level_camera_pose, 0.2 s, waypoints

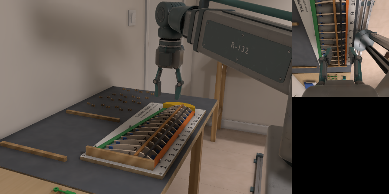R 71 244 845, 0 100 1, 92 0 -38, 49. Camera 397, 1 29 96, 100 -2 0
R518561461500600501592500462049

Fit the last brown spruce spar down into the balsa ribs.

R519555459500600500592500462070
